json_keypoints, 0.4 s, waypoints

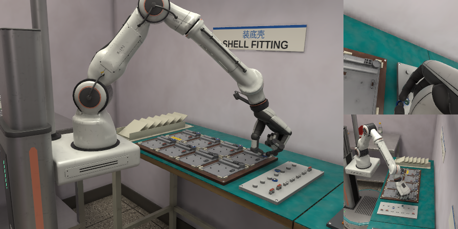R 581 -339 46, -21 1 -98, 90 -39 -20, 3, tips 25 49 155, 25 83 157, 9 64 89, -15 60 79, -31 59 72. Base. Camera -341 -998 456, 58 78 -23, 81 -59 2
{"arm": {"points": [605.6, -340.2, 163.6, 570.1, -334.6, 48.5, 591.2, -343.6, 44.0], "thumb": [24.6, 49.0, 155.0], "index": [25.4, 83.4, 156.8], "middle": [9.0, 63.9, 89.0], "ring": [-14.6, 60.0, 79.4], "little": [-31.2, 59.2, 72.1]}, "base": [0.0, 0.0, 0.000]}

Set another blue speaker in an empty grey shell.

{"arm": {"points": [571.8, -265.8, 164.4, 541.8, -258.2, 48.1, 555.0, -273.1, 45.4], "thumb": [25.8, 58.3, 150.6], "index": [27.2, 74.7, 152.4], "middle": [9.0, 64.0, 88.9], "ring": [-14.8, 60.4, 79.0], "little": [-30.5, 59.1, 72.1]}, "base": [-0.1, 0.0, 0.000]}
